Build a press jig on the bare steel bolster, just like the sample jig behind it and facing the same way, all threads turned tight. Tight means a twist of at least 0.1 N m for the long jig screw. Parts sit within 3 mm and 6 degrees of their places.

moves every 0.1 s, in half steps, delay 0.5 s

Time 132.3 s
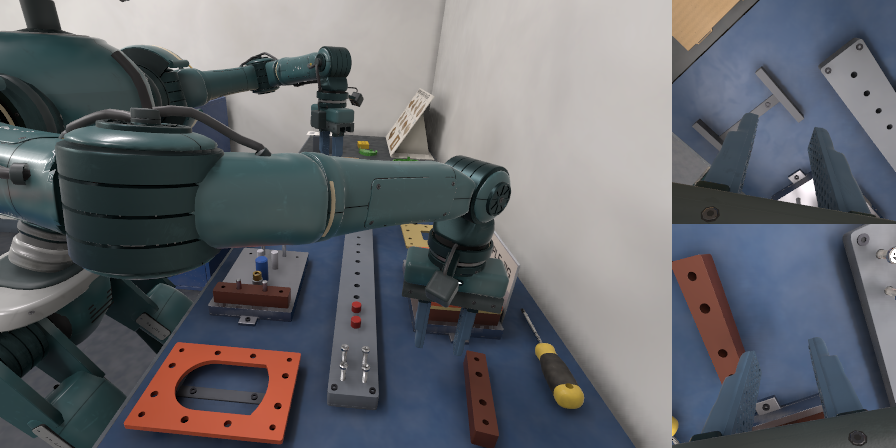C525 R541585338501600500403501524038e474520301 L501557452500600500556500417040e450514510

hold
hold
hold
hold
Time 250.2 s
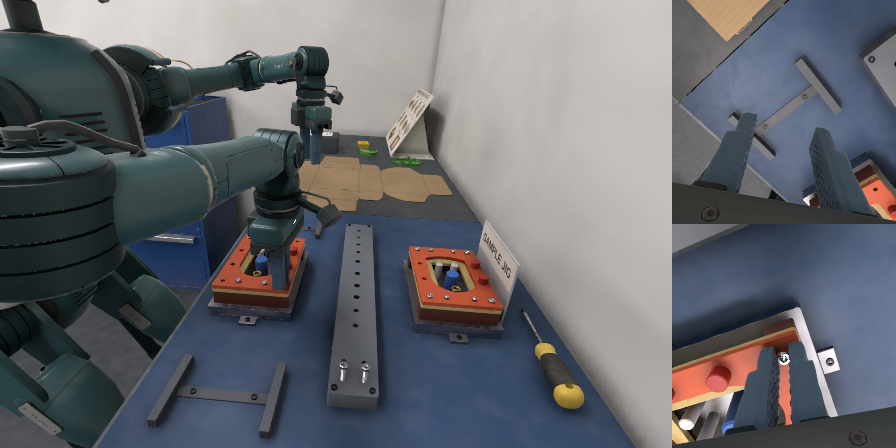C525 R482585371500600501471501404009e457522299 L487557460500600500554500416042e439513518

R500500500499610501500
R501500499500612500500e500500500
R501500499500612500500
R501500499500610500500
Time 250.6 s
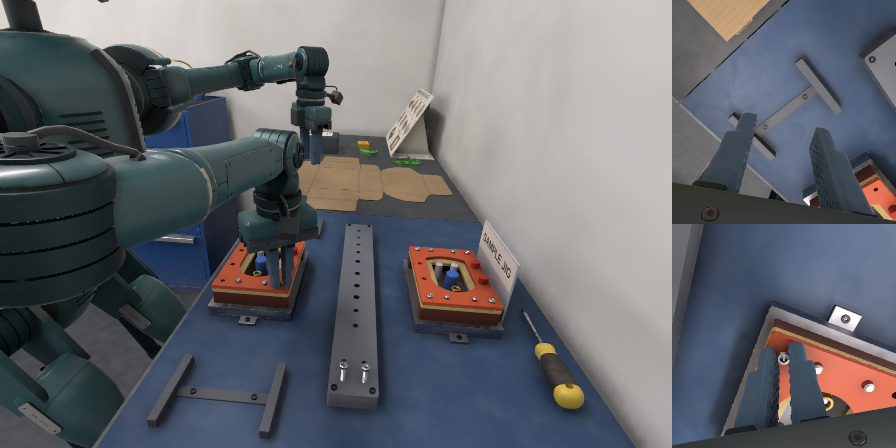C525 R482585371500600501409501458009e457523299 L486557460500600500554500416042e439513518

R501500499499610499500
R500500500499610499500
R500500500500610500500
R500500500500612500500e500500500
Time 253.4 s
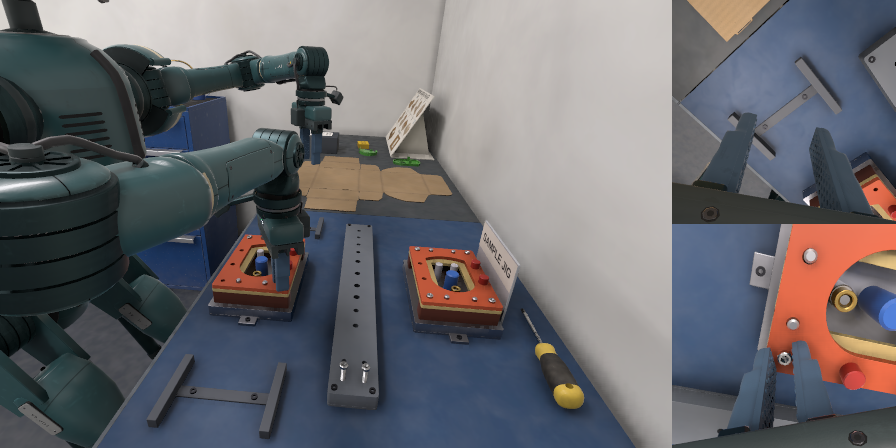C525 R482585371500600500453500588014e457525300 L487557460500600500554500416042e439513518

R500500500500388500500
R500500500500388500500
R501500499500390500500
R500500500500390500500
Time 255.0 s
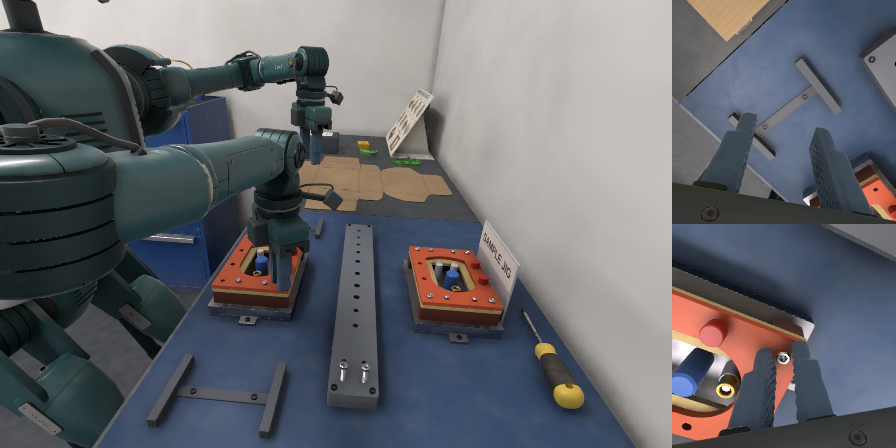C525 R482585371500600501558501419014e457522299 L487557460500600500554500416042e439513518

hold
R500500500500508500500
R500500500500546500500
R500500500500588500500
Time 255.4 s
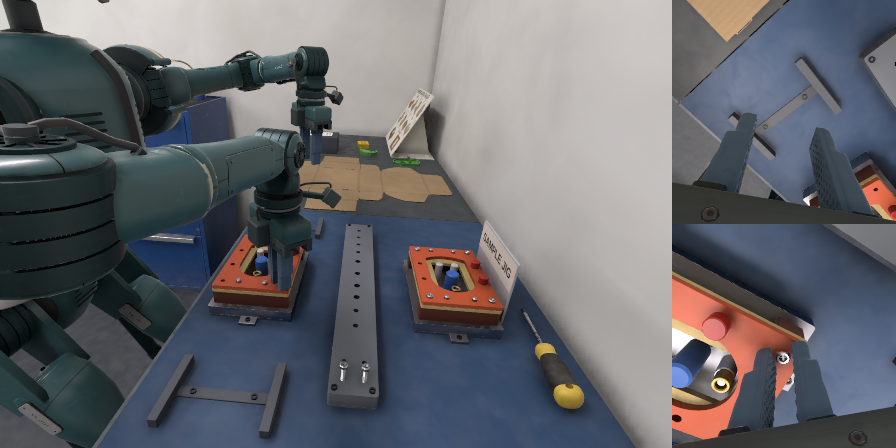C525 R482585371500600501562501421011e457522299 L487557460500600500554500416042e439513518

R500500500500608500500e500498500
R501500499500612500500
R501500499500610500500
R501500499500612500500
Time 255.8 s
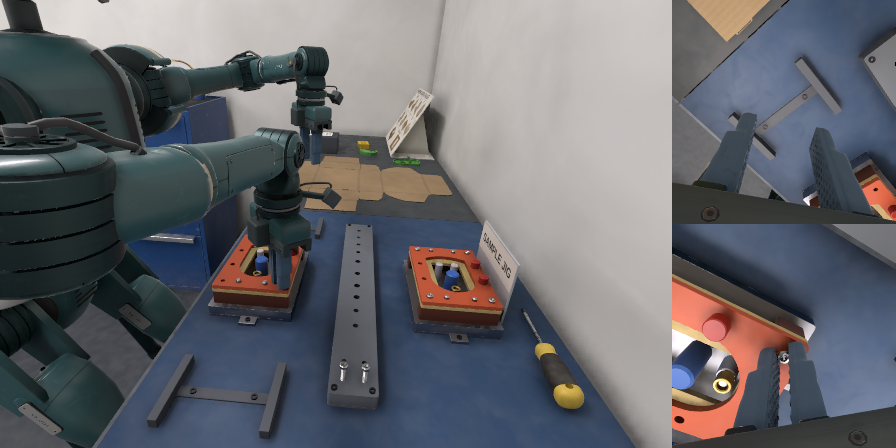C525 R482585371500600501556501417009e457522299 L487557460500600500554500416042e439513518

R501500499500610500500
R501500499500610500500
R501500499500612500500e500498500
R501500499499612499500
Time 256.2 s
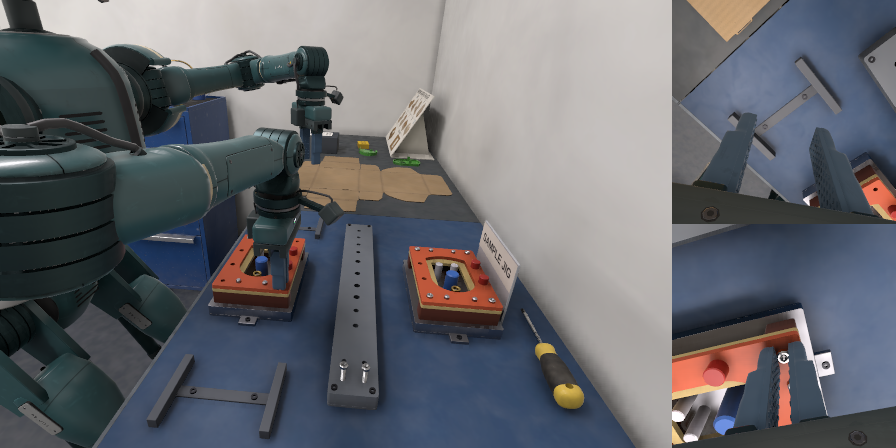C525 R482585371500600501481501402009e457522299 L487557460500600500554500416042e439513518

R501500499497610500500
R501500499500612500500
R500500497500612500500
R500500497500610500500
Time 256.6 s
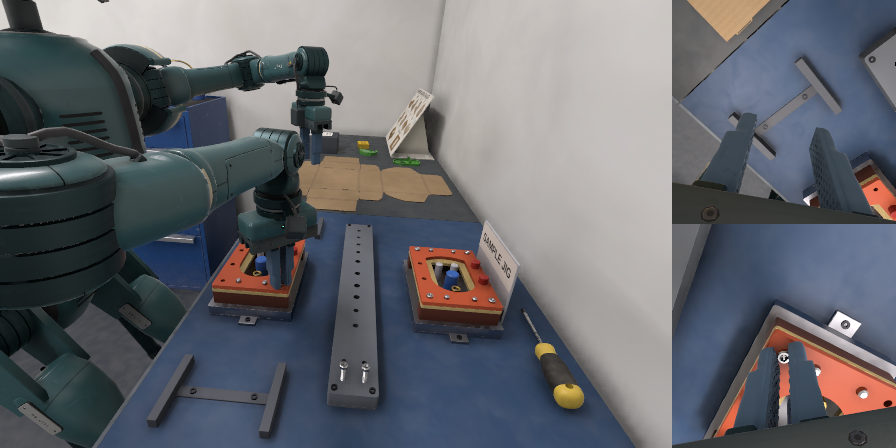C525 R482585371500600502414501448009e457524299 L486557460500600500554500416042e439513518

R500500497500610500500
R500500497499612501500e500502500
R499500499499612501500
R499500499497612500500
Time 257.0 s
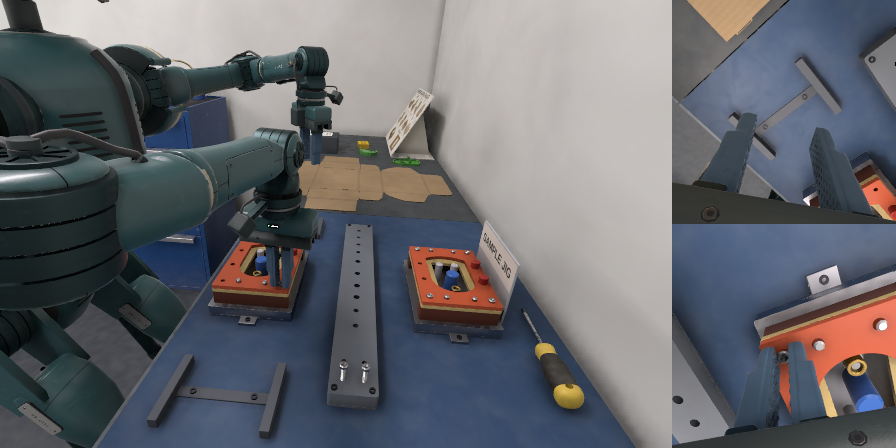C525 R482585371500600501404500529009e457524299 L487557460500600500554500416042e439513518

R499500499499612499500
R500502500500610500500
R501502499500612500500e500500500
R501502499499606501500
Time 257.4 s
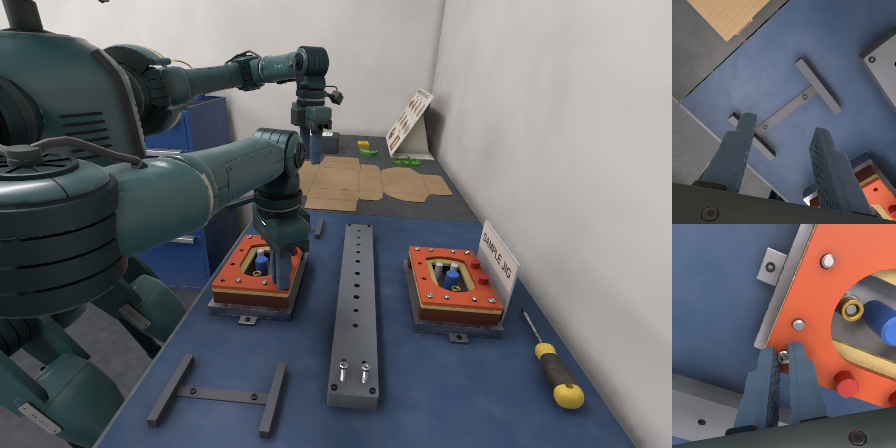C525 R482585371500600501457499590009e457525299 L487557460500600500554500416042e439513518

R499502499500566500500
R500502500500524500500
hold
hold
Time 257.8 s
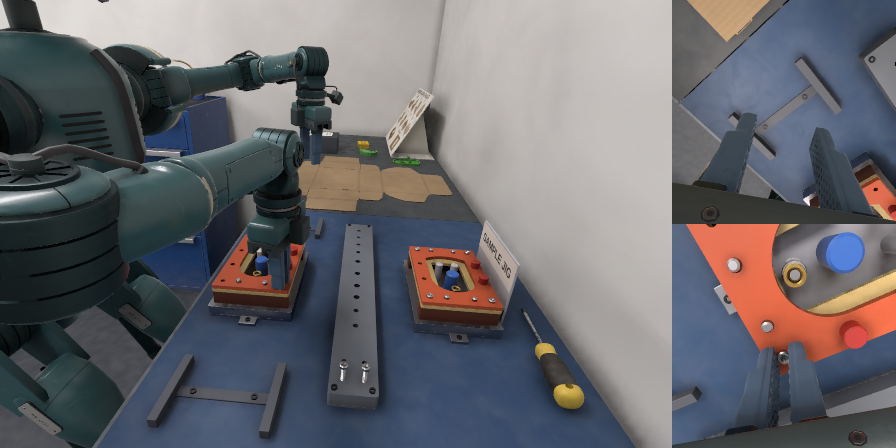C525 R482585371500600501537499593009e457526299 L486557460500600500554500416042e439513518

R500502500500500500510
R500502500500500500505
hold
hold
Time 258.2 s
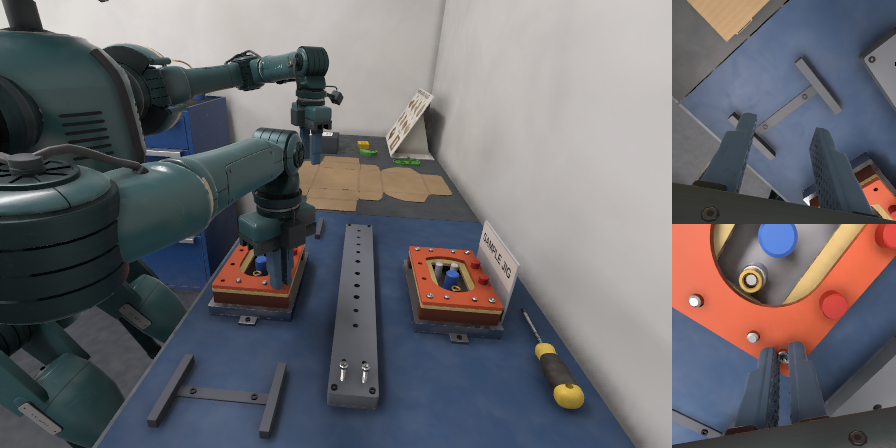C525 R482585371500600501571499571009e457526299 L486557460500600500554500416042e439513518

hold
hold
R500482497500496500500
R503466494500490500500
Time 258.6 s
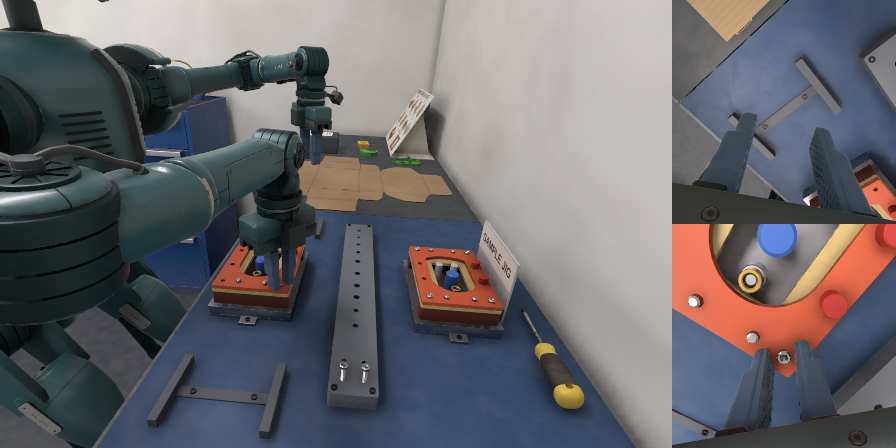C525 R482585371500600501571499571014e457526299 L487557460500600500554500416042e439513518

R510468485500480500500
R518480475500470500506
R522488468500464500500
R522492465500464500500
R521494467500464500500
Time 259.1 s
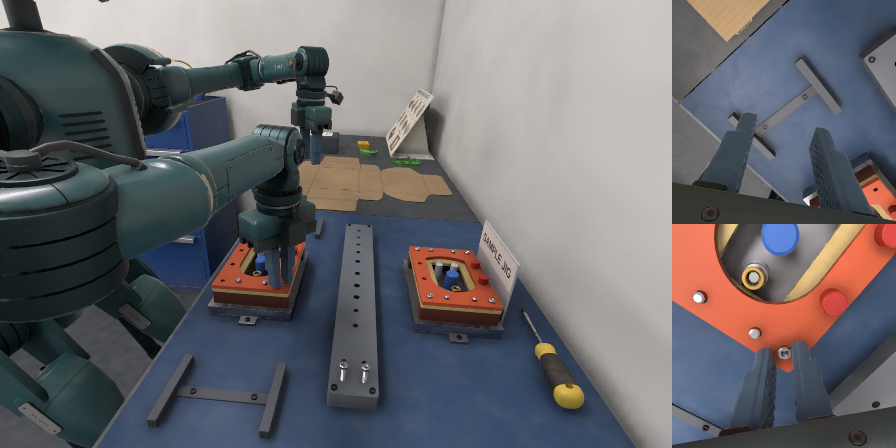C525 R483582371500600501569499572014e457526299 L487557460500600500554500416042e439513518

R521496467500464500500
R524498467500464500500
R522500465500466500500
R521500467500466500500
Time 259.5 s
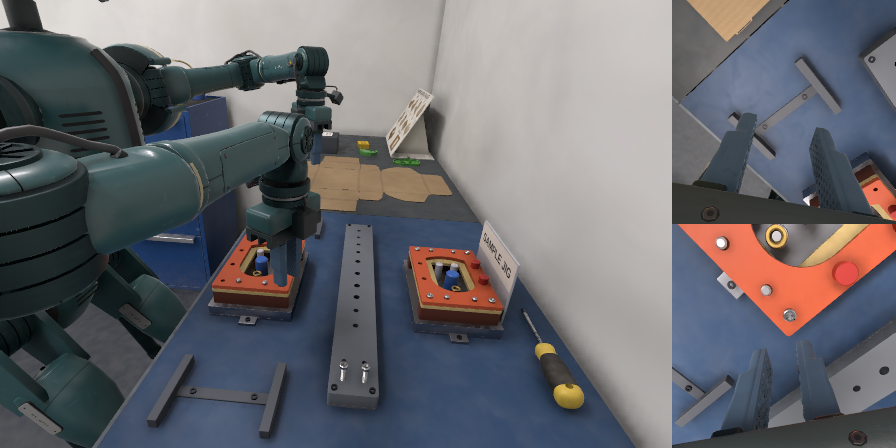C525 R486578365500600501551499586020e455523296 L487557460500600500554500416042e439513518

R521500467500464500500
R522502468500464500500
R522504468500464500500
R522504465499466499500
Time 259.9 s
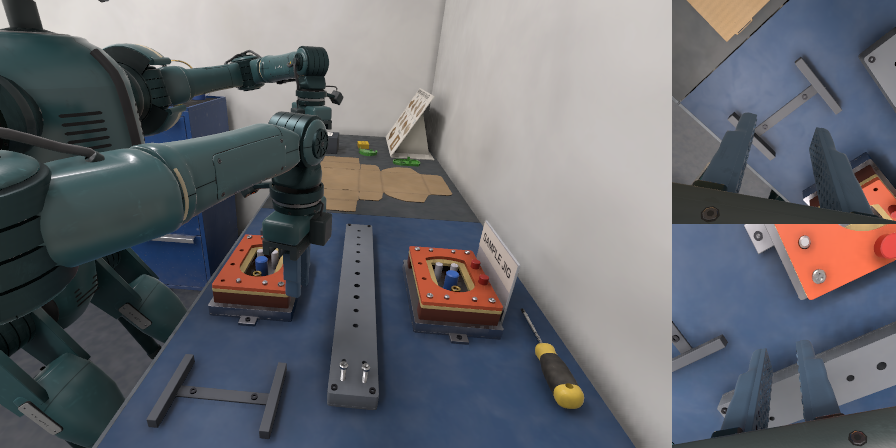C525 R491577358500600501526499597020e453523293 L487557460500600500554500416042e439513518

R522502465499466499500
R524504467500464500500
R522506468500464500500
R521506467500464500500
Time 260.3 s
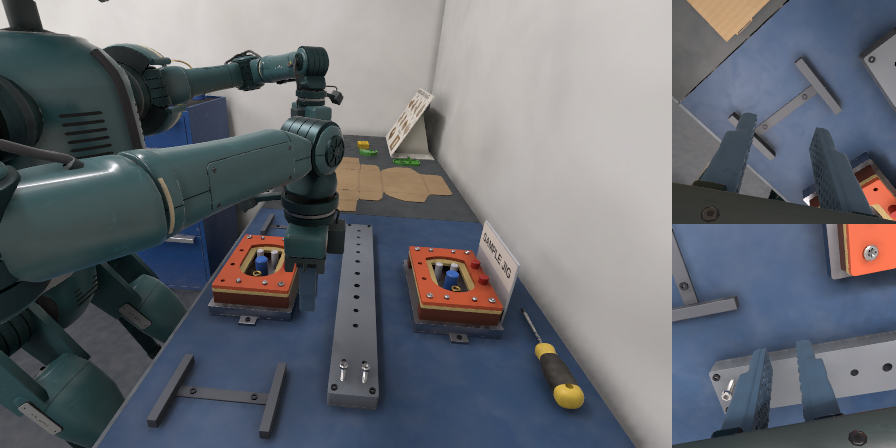C525 R496578350500600501499499600020e451523290 L487557460500600500554500416042e439513518

R521508467500466500500
R522510468500466500500
R521514470500464500500
R516518474500466500500
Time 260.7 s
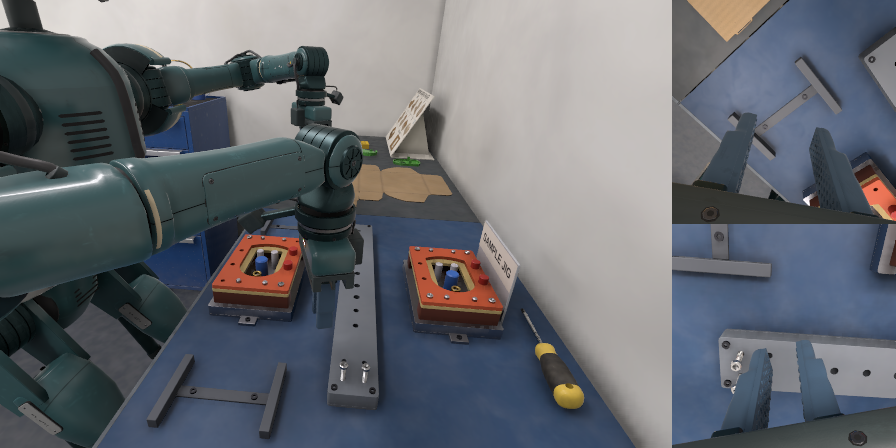C525 R501579343500600500473500596020e449523288 L487557460500600500554500416042e439513518

R513520479499470499500
R508514488499482499500
hold
hold
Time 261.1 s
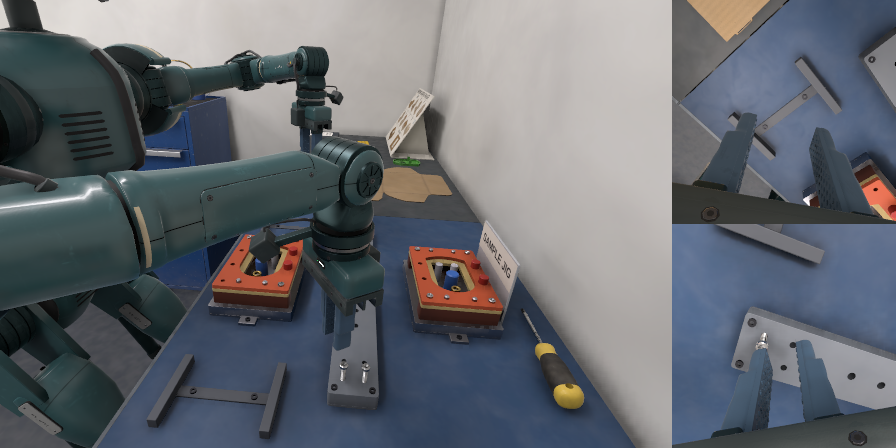C525 R506581336500600500449500586020e448524287 L487557460500600500554500416042e439513518

hold
R501508501
R501518501503498500500
R500516503
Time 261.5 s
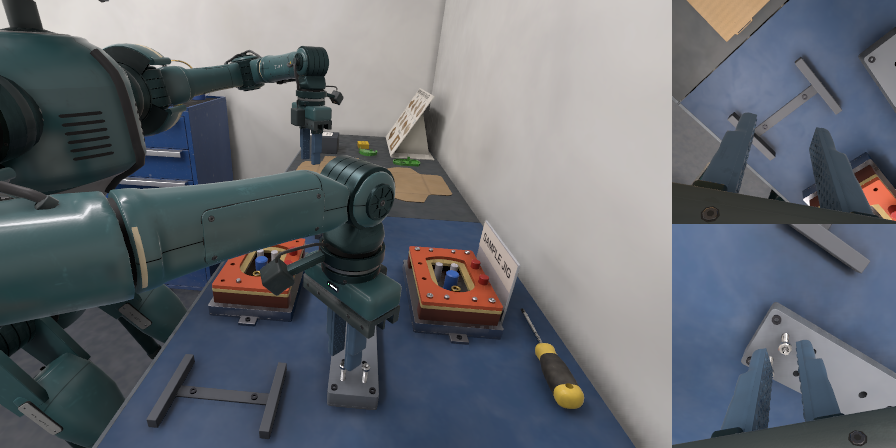C525 R508584332500600500434500575020e448525287 L487557460500600500554500416042e439513518

R500508500
R500504500
R500506500
hold
hold
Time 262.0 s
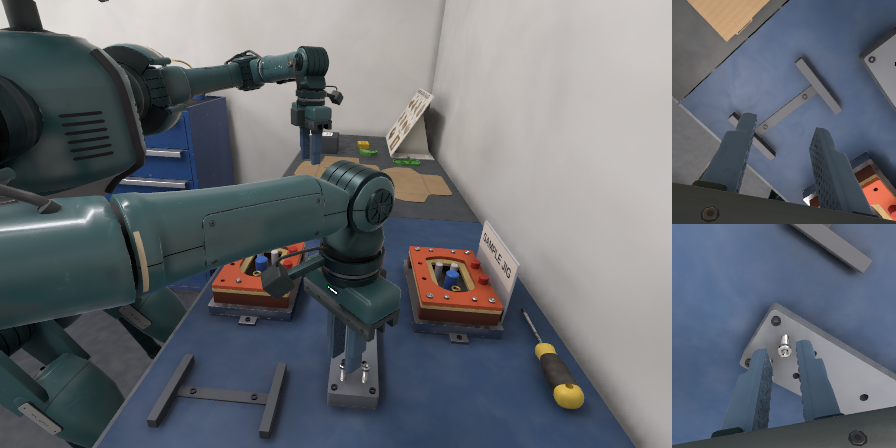C525 R508586332500600500434500575020e448526287 L487557460500600500554500416042e439513518

R500500500500500500480
hold
hold
hold
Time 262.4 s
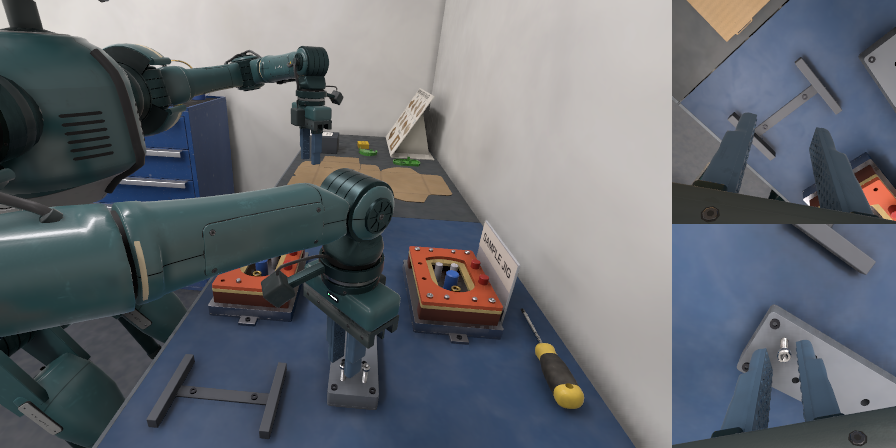C525 R508587332500600501434499575020e448527287 L487557460500600500554500416042e439513518

hold
hold
R500478500
R499456501e501474499
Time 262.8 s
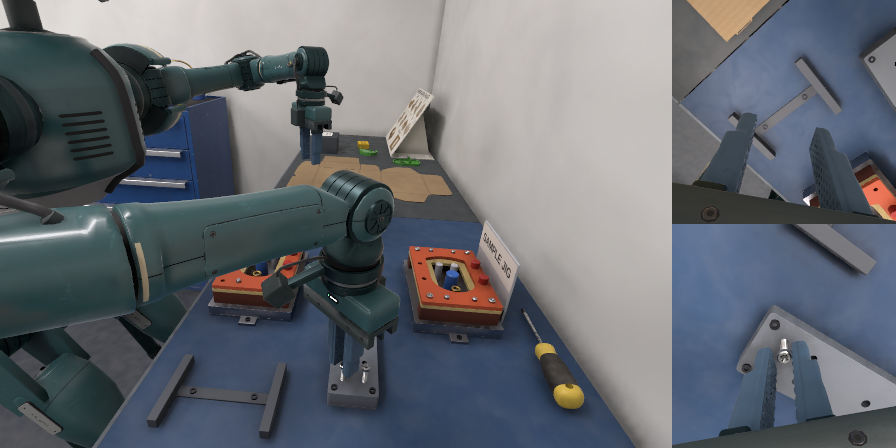C525 R508588332500600501434499575010e448527287 L487557460500600500554500416042e439513518

R497444511500490500500
R492446524500478500500
R487456539499470501500
R484470550499466501500
R482478557500464500500
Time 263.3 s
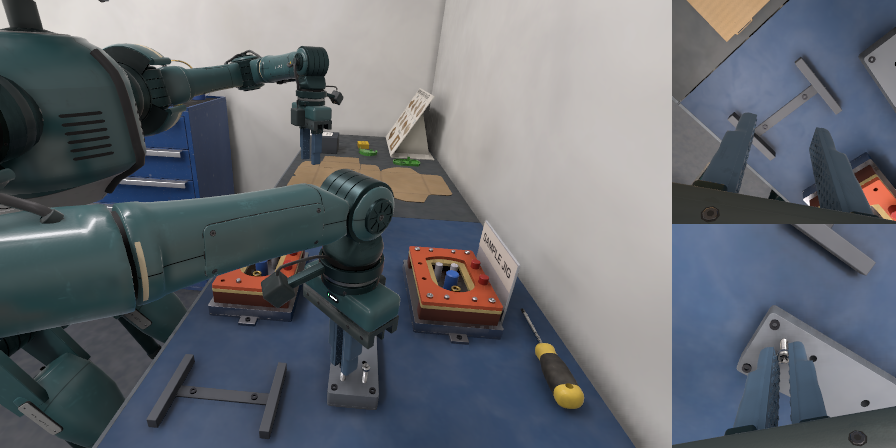C525 R508586332500600501434499575009e448526286 L487557460500600500554500416042e439513518

R482482557500466500500
R482486557500466500500
R484486559501464501500
R482488557501464501500
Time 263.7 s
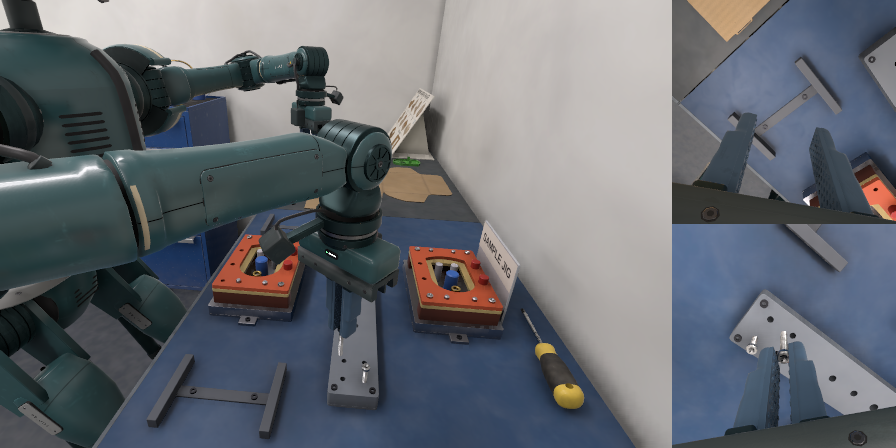C525 R506575337500600501424500565009e449521288 L487557460500600500554500416042e439513518

R481490559500464500500
R481492562500464500500
R482492560500466500500
R482492560500466500500
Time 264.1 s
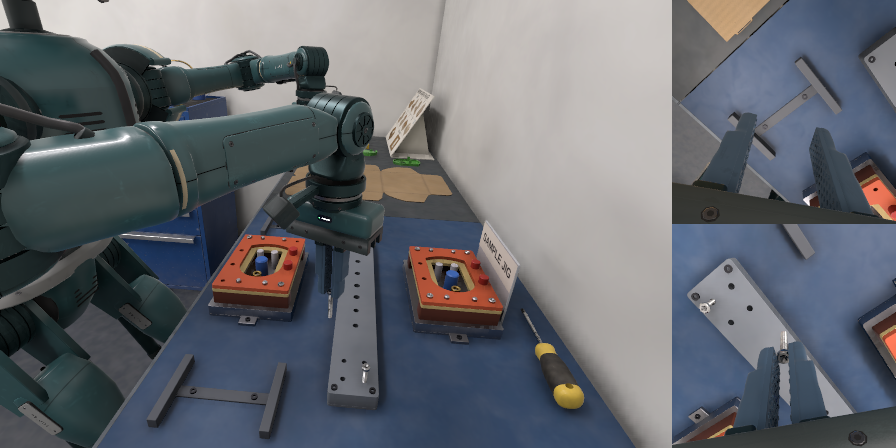C525 R503571350500600500410500543009e453519293 L487557460500600500554500416042e439513518

R482494560503464500500
R482496560503464500500
R482498560500466500500
R482498560500466500500
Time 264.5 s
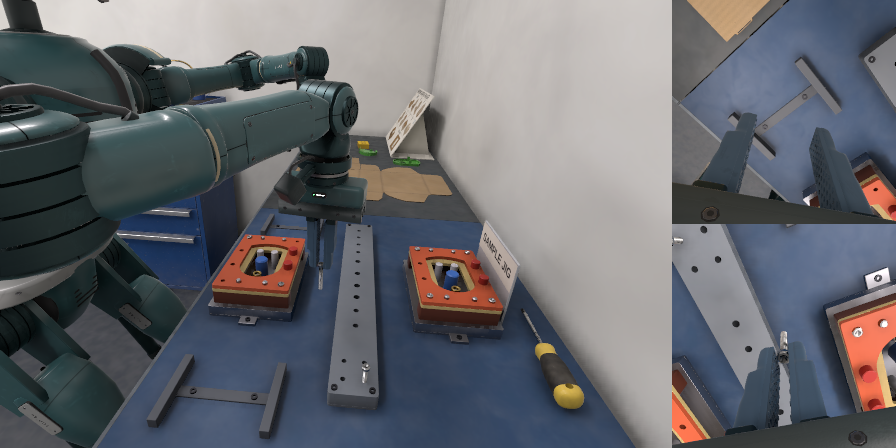C525 R498568363500600501401500516009e457518300 L487557460500600500554500416042e439513518

R482498560500464500500
R482498560500464500500
R482500560500464500500
R482504560501464499500
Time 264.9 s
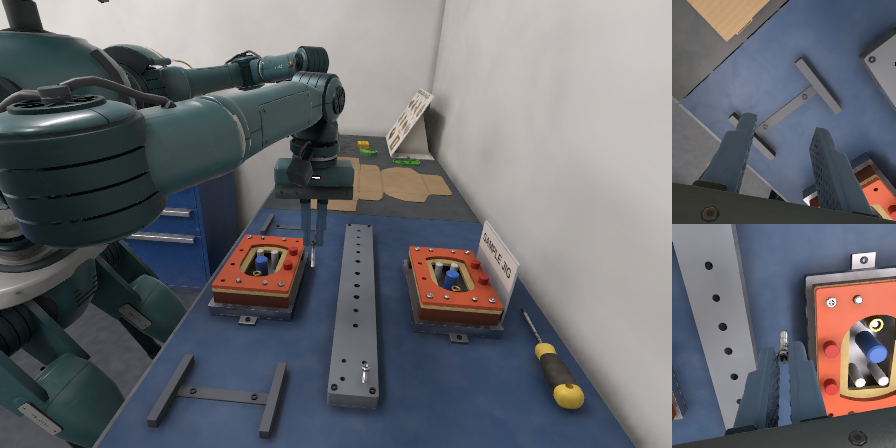C525 R494567376500600502401500490009e461517308 L487557460500600500554500416042e439513518

R482506560501464499500
R484510559500466500500
R484516556500466500500
R487522542500472500500
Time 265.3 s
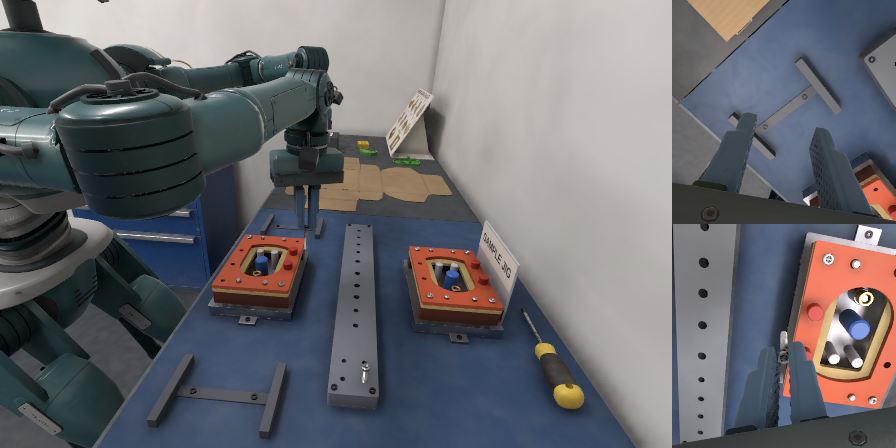C525 R490566390499600501407500464009e465517318 L487557460500600500554500416042e439513518

R491524528500478500500
R495516513501488499500
hold
R500500500501500501500
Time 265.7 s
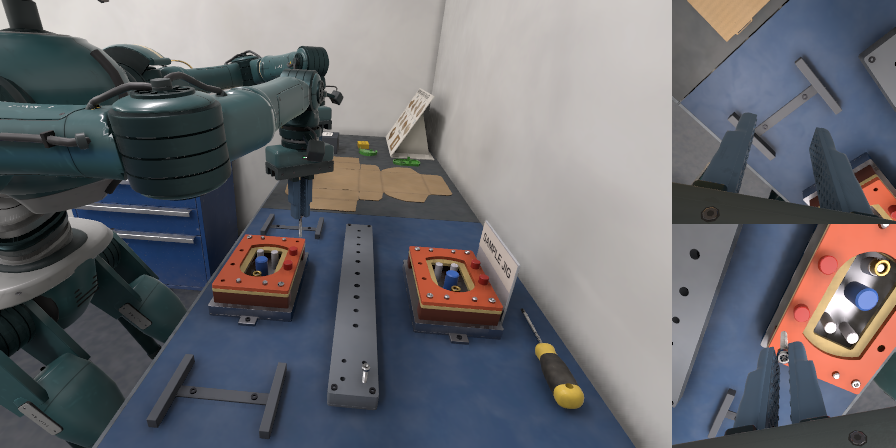C525 R487568403499600501420500440009e467518329 L487557460500600500554500416042e439513518

hold
hold
R500506500499498499500
R499512499
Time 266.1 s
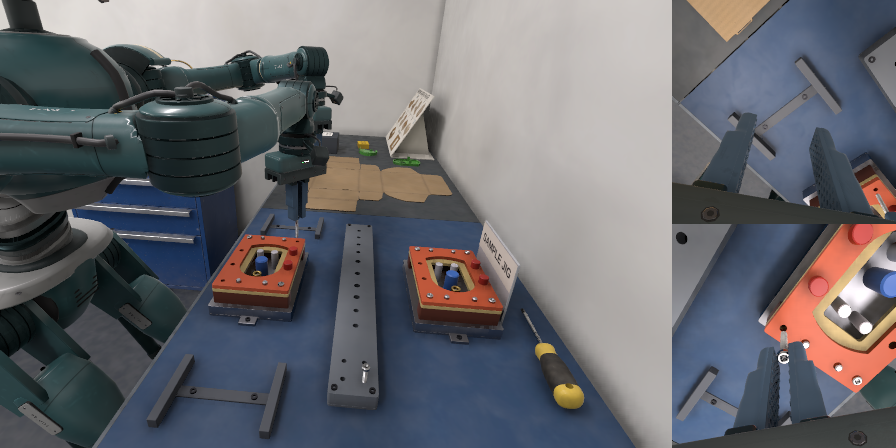C525 R484572409500600501431500428009e468520335 L487557460500600500554500416042e439513518

R499512499
R501512499
R501518499
R501528499
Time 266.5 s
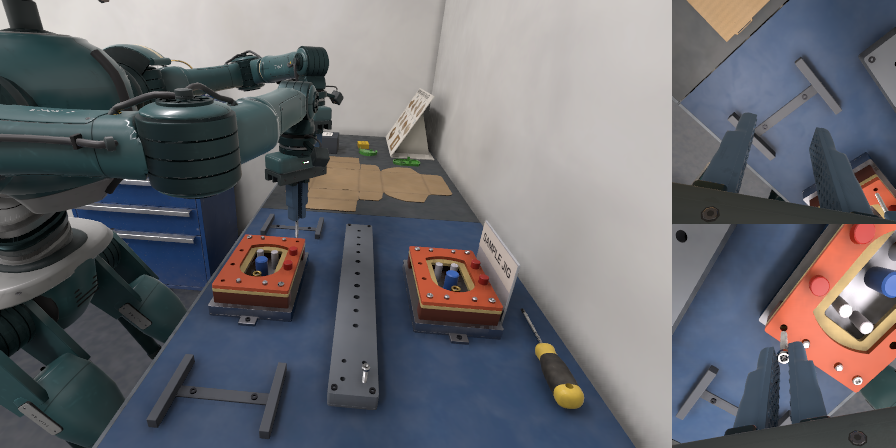C525 R484572409499600502431500428009e468520335 L487557460500600500554500416042e439513518

R501540499
R501554499
R500554500
R500526500
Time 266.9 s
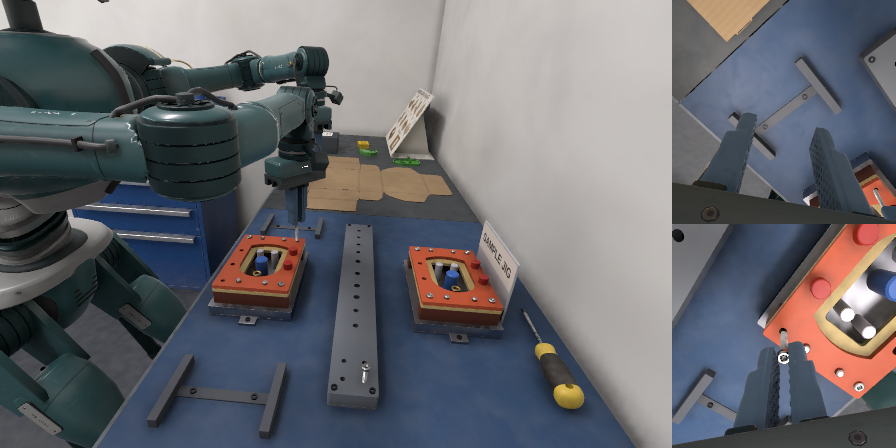C525 R484574409500600501432501427009e468521335 L486557460500600500554500416042e439513518

R500512500
R500504500
hold
hold
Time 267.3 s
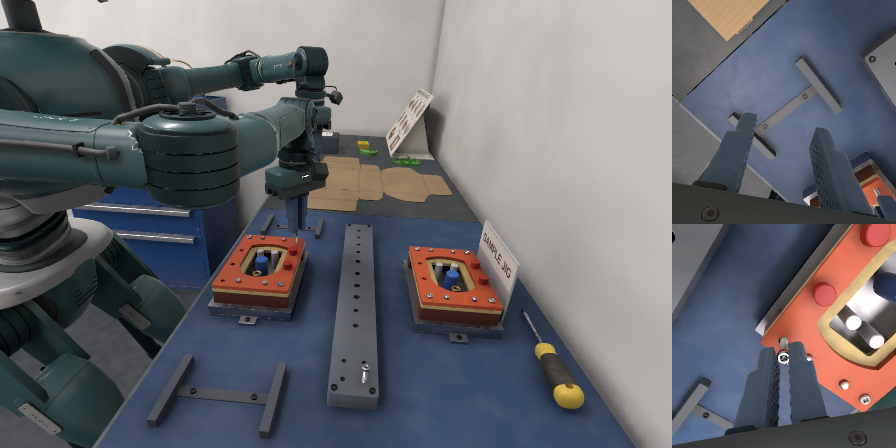C525 R484580409500600501432500427009e468524335 L487557460500600500554500416042e439513518

R500504500500546500500
R500504500500590500500
R500504500500608500500
R500504500500610500500
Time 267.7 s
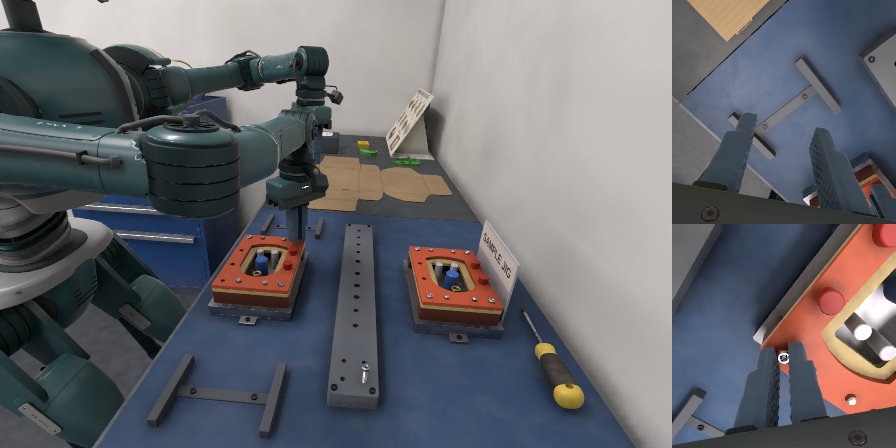C525 R484584409500600501432501427009e467526335 L487557460500600500554500416042e439513518

R500504500499610501500
R500504500499610501500
R500504500500608500500
R499504501500610500500
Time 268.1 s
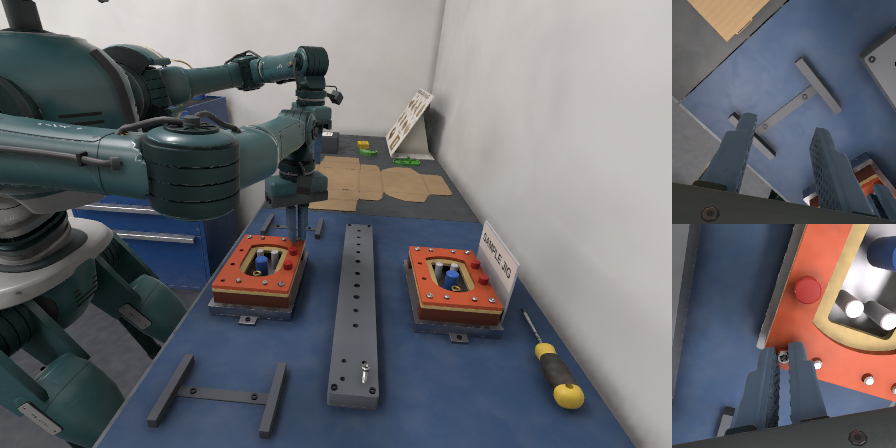C525 R484584409500600501408500462009e467526335 L486557460500600500554500416042e439513518

R499504501500610500500
R499504501500610500500
R499504501500610500500
R499504501500610500500e500502500
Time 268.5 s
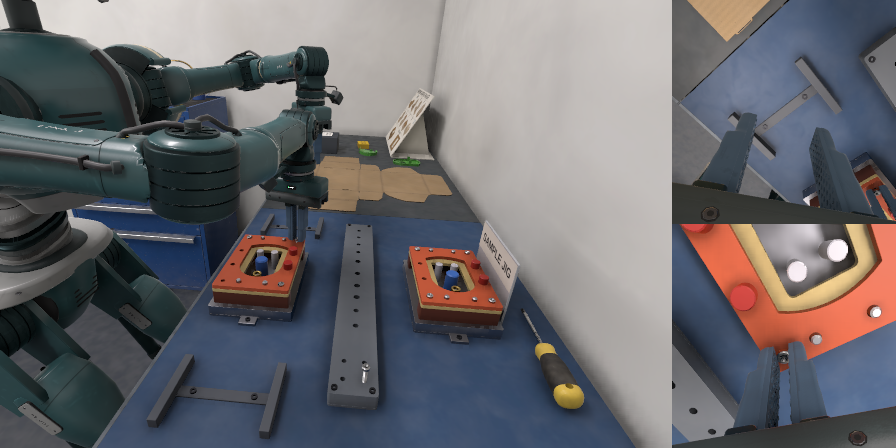C525 R484584409499600501409499541009e467527335 L486557460500600500554500416042e439513518

R499504501500610500500
R499504501500610500500
R499504501501610501500
R499504501501602501500
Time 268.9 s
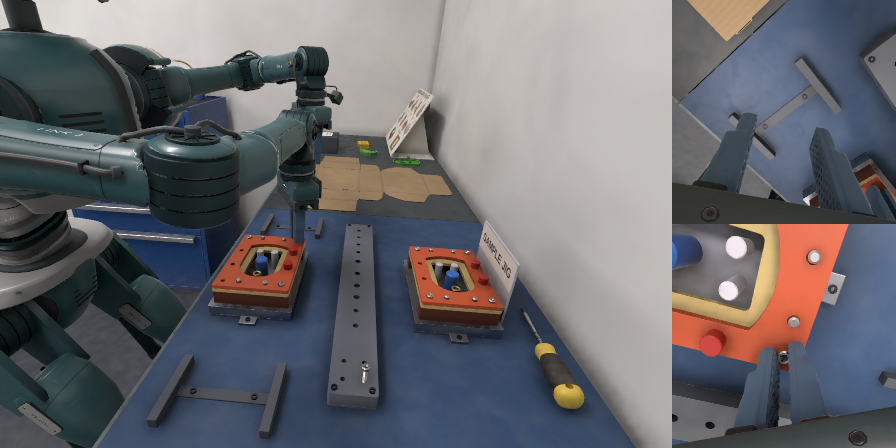C525 R484584409500600501467499595009e467528335 L486557460500600500554500416042e439513518

R499504501500564500500
R499504501499524501500
hold
hold
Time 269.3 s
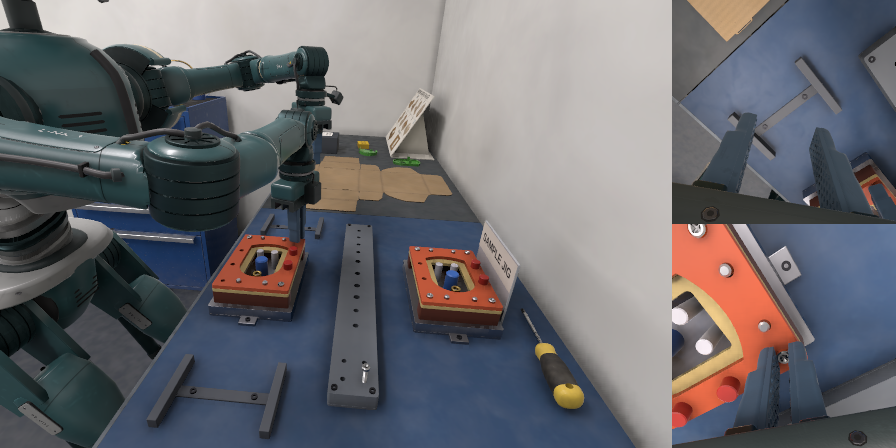C525 R484584409500600501547499588009e467529335 L486557460500600500554500416042e439513518

R499504501501500501510
R499504501501500501505
hold
hold
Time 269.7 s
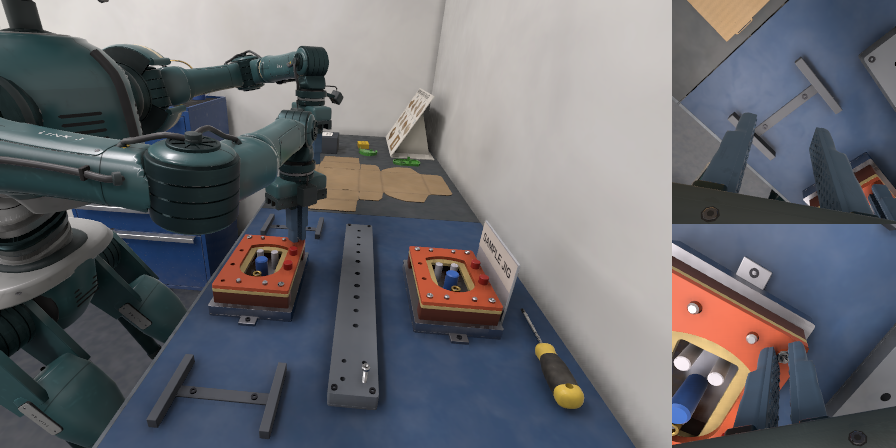C525 R484584409500600501577500564009e467529335 L486557460500600500554500416042e439513518

hold
hold
R501498501500492500500
R500498500500454500500
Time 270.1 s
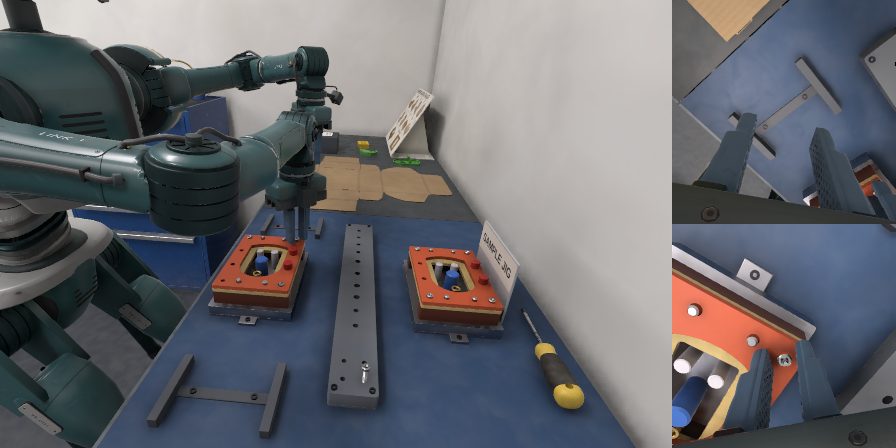C525 R484584409499600501577500564019e467530335 L487557460500600500554500416042e439513518

R500500500500412500500
R501502499500394500500
R501500499500390500500
R500498500501388499500
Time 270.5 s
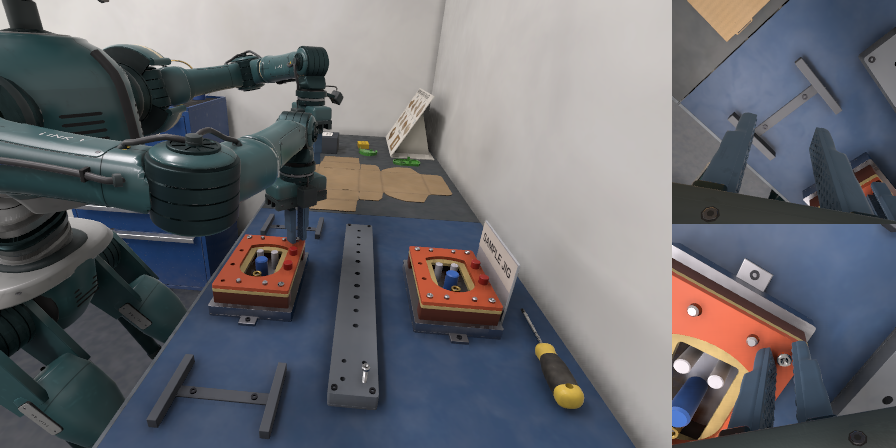C525 R484584409499600502576500565014e467530335 L487557460500600500554500416042e439513518

R500498500501388499500
R500500500500390500500
R500502500500388500500
R500500500500388500500
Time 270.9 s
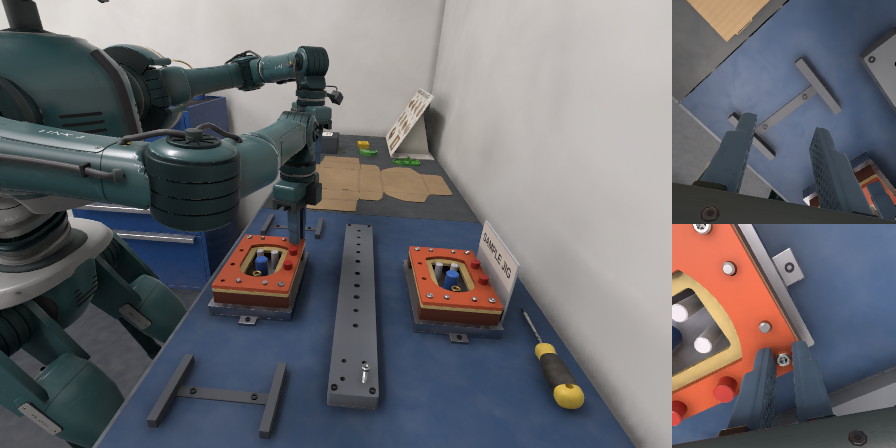C525 R484584409499600501523499597014e467529335 L487557460500600500554500416042e439513518

R500500500500388500500
R500500500500390500500
R500500500500390500500
R500500500501390501500
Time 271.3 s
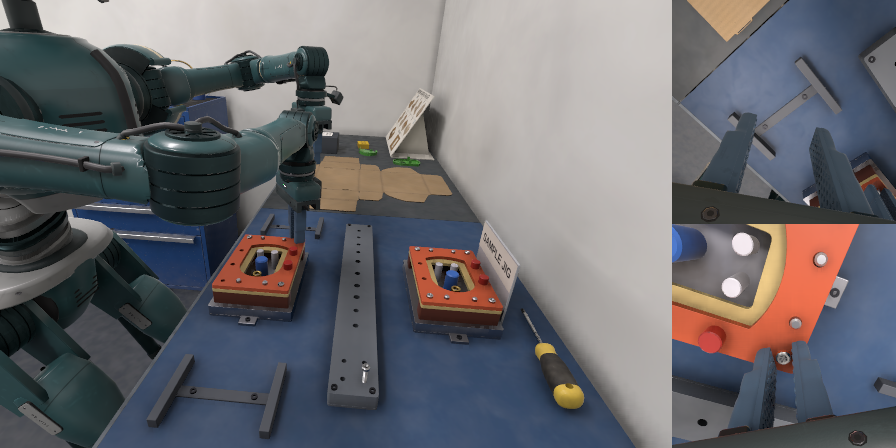C525 R484584409499600501443499582014e467527335 L487557460500600500554500416042e439513518

R500500500501390501500
R501500499500388500500
R500500500500388500500
R500500500500388500500
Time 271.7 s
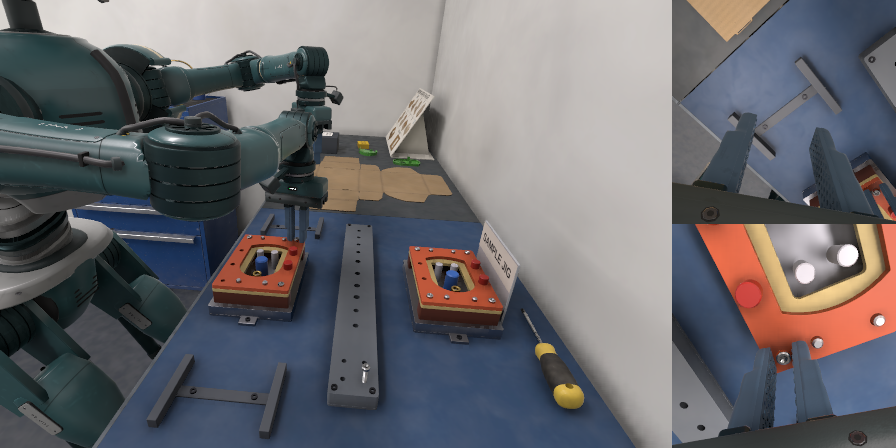C525 R484584409500600500401500513014e467526336 L487557460500600500554500416042e439513518

R500500500500390500500
R500500500500390500500
R500500500500388500500
R500500500500388500500
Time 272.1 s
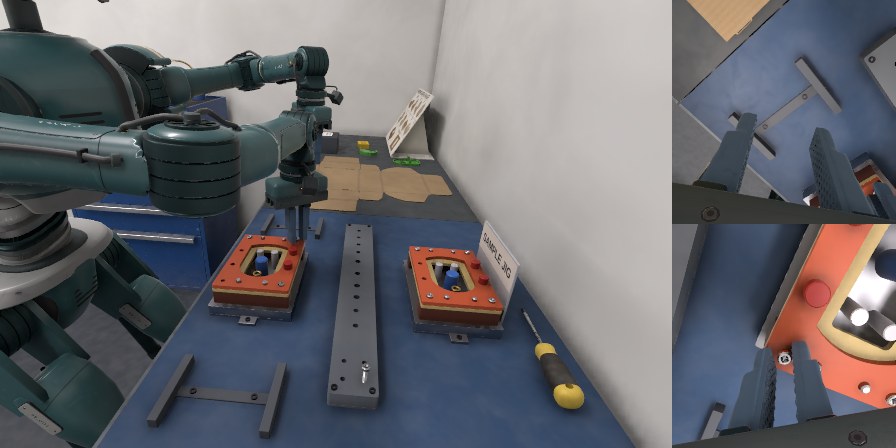C525 R485584409500600501424500435014e467525335 L487557460500600500554500416042e439513518

R500500500500398500500
R500498500500434500500
hold
R500500500
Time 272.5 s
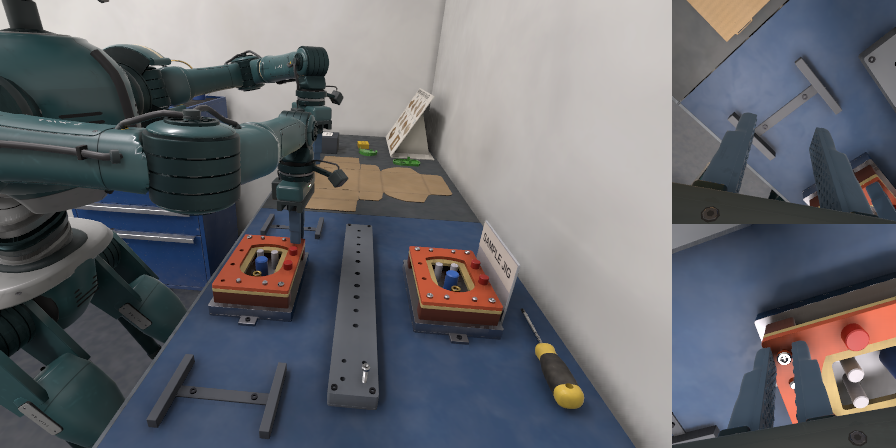C525 R484584409500600501497501400014e468524335 L487557460500600500554500416042e439513518

R500500500500500500486
hold
hold
hold
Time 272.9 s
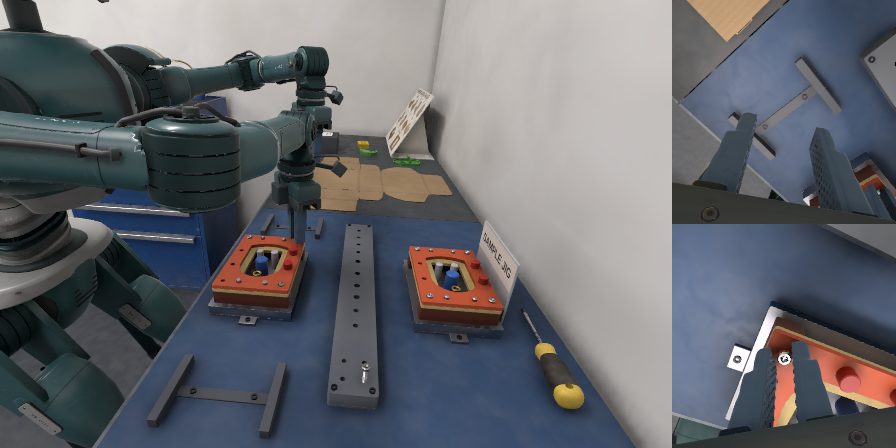C525 R484584409500600501554501416014e468524335 L487557460500600500554500416042e439513518

R500500500500508500500
R500500500500546500500
R500500500500588500500
R500500500500608500500
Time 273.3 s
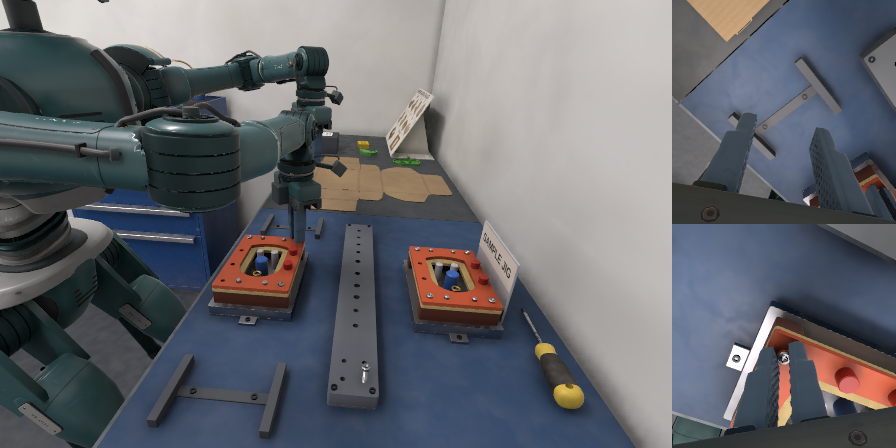C525 R484584409500600501555501416010e468524335 L487557460500600500554500416042e439513518

R500500500500610500500
R500500500500612500500
R500500500500612500500
R500500500500612500500
